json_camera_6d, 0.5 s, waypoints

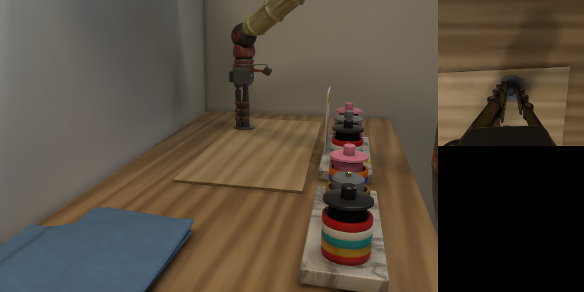R 84 -90 1541, 1 96 27, 27 -26 93, 20. Base. Camera 372, -1 -96 -27
{"arm": {"position": [0.084, -0.090, 1.541], "rotation": [-0.962, -0.062, 0.265, 0.272, -0.265, 0.925], "gripper": 0.020}, "base": [0.000, 0.000, 0.000]}

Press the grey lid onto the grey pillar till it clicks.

{"arm": {"position": [0.086, -0.105, 1.527], "rotation": [-0.962, -0.062, 0.265, 0.272, -0.265, 0.925], "gripper": 0.010}, "base": [0.000, 0.000, 0.000]}
